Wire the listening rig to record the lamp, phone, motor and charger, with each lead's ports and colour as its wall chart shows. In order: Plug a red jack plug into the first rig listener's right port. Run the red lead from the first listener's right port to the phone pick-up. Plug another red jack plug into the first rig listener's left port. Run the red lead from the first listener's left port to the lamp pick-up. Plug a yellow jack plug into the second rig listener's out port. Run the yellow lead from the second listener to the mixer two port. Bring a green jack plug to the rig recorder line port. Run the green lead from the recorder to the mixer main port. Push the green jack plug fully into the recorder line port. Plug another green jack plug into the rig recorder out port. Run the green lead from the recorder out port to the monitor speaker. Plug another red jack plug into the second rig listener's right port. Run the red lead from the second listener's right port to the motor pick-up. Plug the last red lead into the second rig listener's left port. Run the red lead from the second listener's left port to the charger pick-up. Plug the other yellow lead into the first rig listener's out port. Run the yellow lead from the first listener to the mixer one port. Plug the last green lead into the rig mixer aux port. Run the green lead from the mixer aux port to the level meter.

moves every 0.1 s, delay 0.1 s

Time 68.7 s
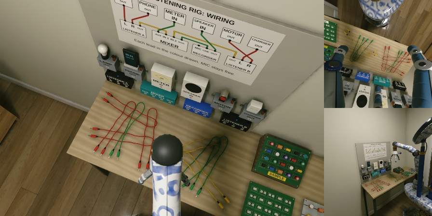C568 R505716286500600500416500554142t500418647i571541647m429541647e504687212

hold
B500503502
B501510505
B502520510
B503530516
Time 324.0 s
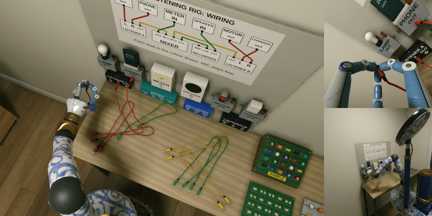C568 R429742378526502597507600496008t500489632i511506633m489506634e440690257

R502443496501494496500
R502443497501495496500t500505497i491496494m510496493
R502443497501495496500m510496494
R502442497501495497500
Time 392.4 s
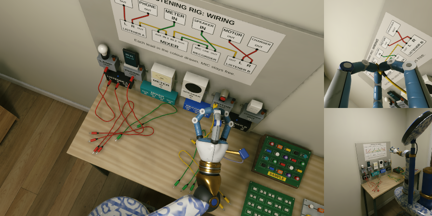C568 R541672320511463592504593537008t500490631i511505632m488507632e461686227

R506472500m515494487
R505475501
R505478501
R505480500
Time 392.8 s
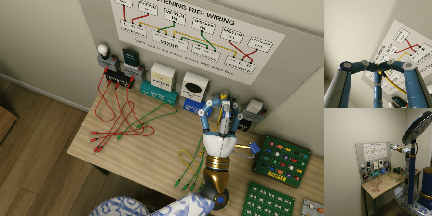C568 R544659321511463592504593537008t500490631i511505632m488507632e463686228

R504481500
R503485501
R502487500
R502488500
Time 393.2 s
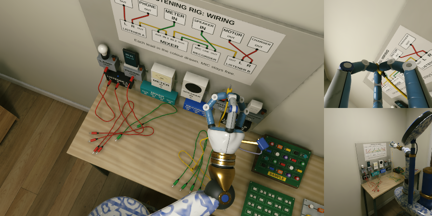C568 R546651321511463592504593537008t500490631i511505632m488506632e466686228

R502488500m516495487
R503489500
R502490500
R501494500i483499488
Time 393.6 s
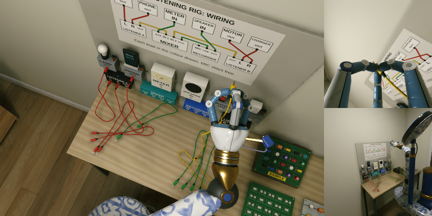C568 R547646321511463592504593537008t500490631i511505632m488506632e468686229

R500498500
Rt500500501
hold
hold
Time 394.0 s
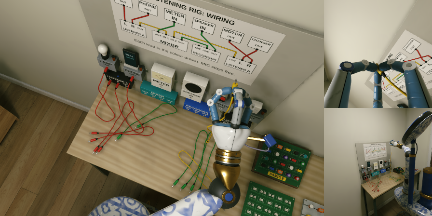C568 R547644321512463592504593537008t500490631i511505632m488507632e468686229

hold
hold
hold
Rt500501499
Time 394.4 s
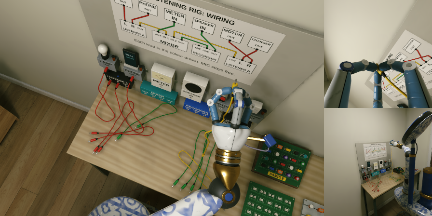C568 R547644321512462592504593537008t500489632i511505632m488507632e468686229

Rm516495486
hold
Rt500501500
hold
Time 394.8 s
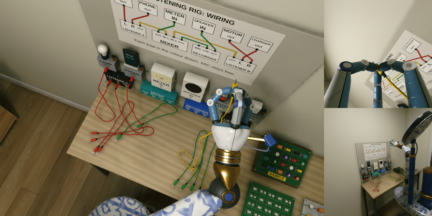C568 R547644321512462592504593537009t500489631i511505631m488507631e468686229

hold
hold
hold
hold
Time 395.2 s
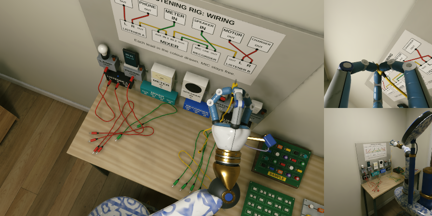C568 R547644321512462592504593537009t500489631i511505631m488507631e468686229

Ri484499489
hold
hold
hold
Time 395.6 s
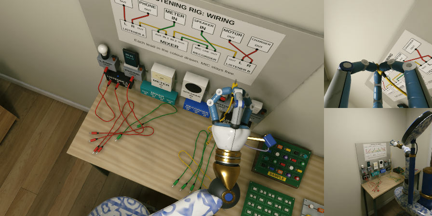C568 R547644321512462592504593537009t500489631i511505631m488507631e468686229

hold
hold
hold
hold
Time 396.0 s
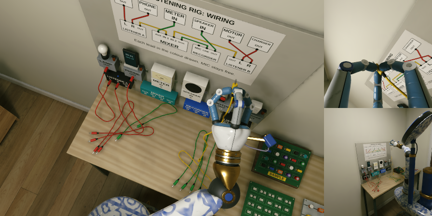C568 R547644321512462592504593537009t500489631i511505631m488507631e468686229

hold
hold
Rm517495486
hold
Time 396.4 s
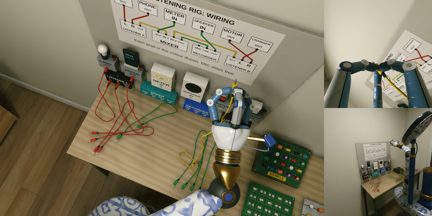C568 R547644321512462592504593537009t500489631i511505631m488507631e468686229

hold
hold
hold
hold
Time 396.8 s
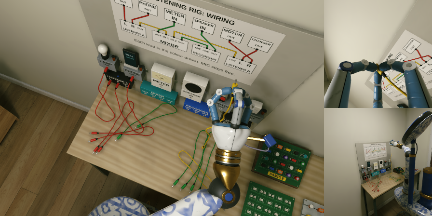C568 R547644321512462592504593537009t500489631i511505632m488507631e468686229

hold
hold
hold
hold
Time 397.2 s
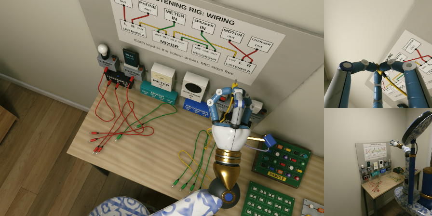C568 R547644321512462592504593537009t500489631i511505632m488507631e468686229

hold
hold
hold
hold
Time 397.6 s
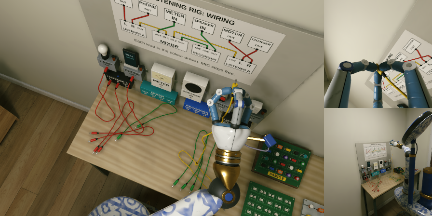C568 R547644321512462592504593537009t500489631i511505632m488507631e468686229

hold
hold
hold
hold
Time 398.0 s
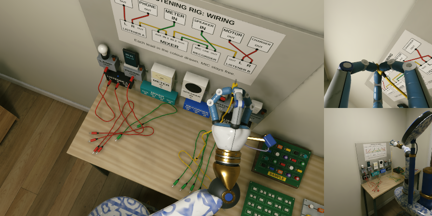C568 R547644321512462592504593537009t500489631i511505632m488507631e468686229

hold
hold
hold
hold
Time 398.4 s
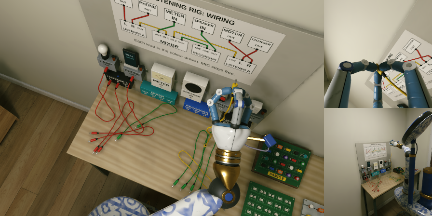C568 R547644321512462592504593537009t500489631i511505632m488507631e468686229

Rt500500501
hold
hold
hold
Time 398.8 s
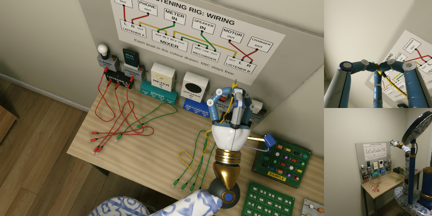C568 R547644321512462592504593537009t500489632i511505632m488507631e468686229

hold
hold
hold
hold
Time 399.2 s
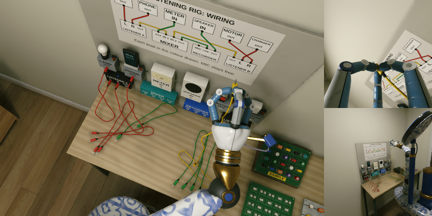C568 R547644321512462592504593537009t500489632i511505632m488507631e468686229

hold
hold
Rt500501500i485499490
hold
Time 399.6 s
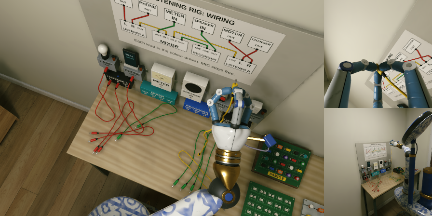C568 R547644321512462592504593537009t500489632i511505632m488507631e468686229

Rm517496486
Ri484499490
hold
hold
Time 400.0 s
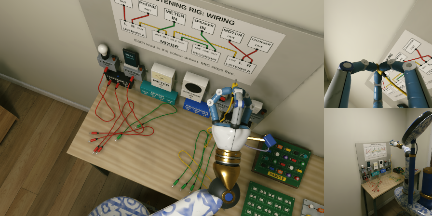C568 R547644321512462592504593537009t500489632i511505632m488507631e468686229

hold
hold
hold
Ri485499490
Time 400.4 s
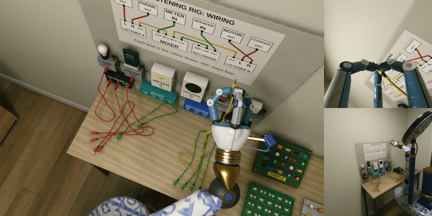C568 R547644321512462592504593537009t500489632i511505632m488507631e468686229

hold
hold
hold
Rt500501499
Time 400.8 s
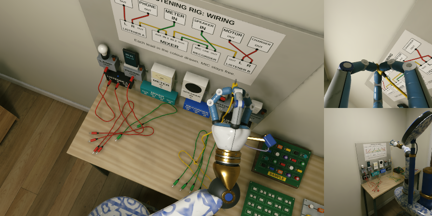C568 R547644321512462592504593537009t500489632i511505632m488507631e468686229

hold
hold
R486500500500498500500
R464500500500493500500
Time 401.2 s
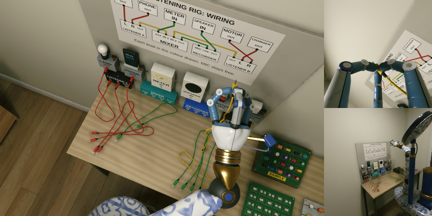C568 R547644321512462592504593537009t500489631i511505632m488507631e468686229

R448499501500490500500
R446500501499489500500
R447500500499488500500
R446500500499487500500
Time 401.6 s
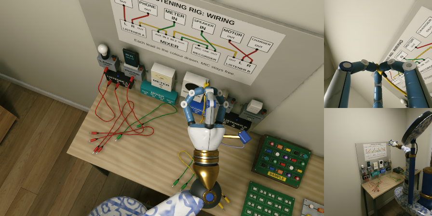C568 R524644322498462593498593538009t500489631i511505632m488507631e455687224

R446502501500486499500
R446506501500485499500
R447509500499485500500
R446511500499484500500
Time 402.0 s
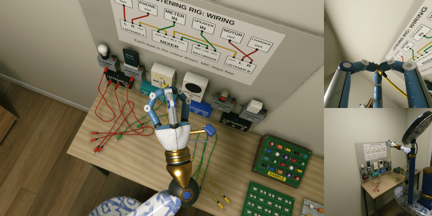C568 R500646322479462590491593537009t500489631i511505632m488507631e447689219

R445516500500484499500
R447521500500484499500
R447526500499483500500
R447531500499482500500
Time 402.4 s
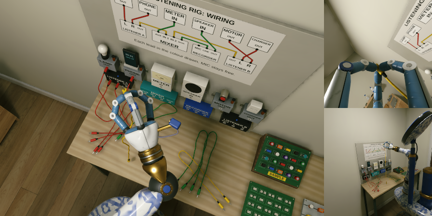C568 R478652322461462584484593534009t500489631i511505632m488507631e443690214

R467530499500488499500
R497526498500498499500
R518525497498503500500
R525527496496503500500
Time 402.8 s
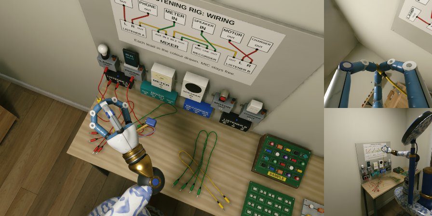C568 R465665321449462577479592532009t500489631i511505632m488507631e442691211

R530532495494503500500
R537539493492504500500m517495486
R540542491491505500500
R542544491489506501500
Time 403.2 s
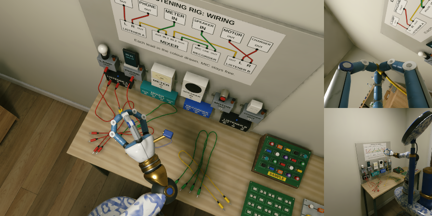C568 R478680318454468583480595525009t500489631i511505632m488507631e445690214

R542546491487507501500
R542545491486508501500
R542545491485509501500
R542545491484509501500
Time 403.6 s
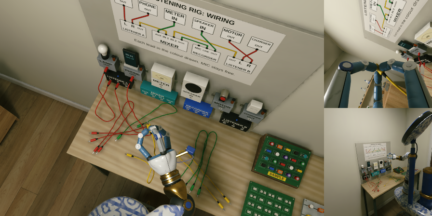C568 R497701314464483592480597510009t500489631i511505632m488507631e451688218

R542545493484509501500
R542545496484509501500
R542545500483510501500
R542545504483510501500
